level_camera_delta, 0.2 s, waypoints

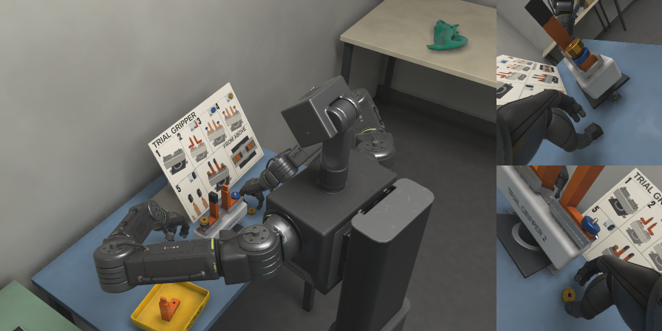R 3 1234 1248, 0 100 0, -94 0 35, 34, tips 12 16 104, 20 63 105, 6 63 105, -8 34 55, -18 33 50. L -218 1222 1097, 0 100 0, -58 0 -81, 27, tips 12 -20 104, 20 -59 106, 5 -59 105, -8 -34 55, -18 -33 50. Base. Camera 2035, 0 65 76, 100 1 0

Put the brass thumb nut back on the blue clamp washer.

R501528502499499499501t500499500r500500500l500500500 L500500500500499500501t500500500i500500500m500500500r500500500l500500500 B500500500
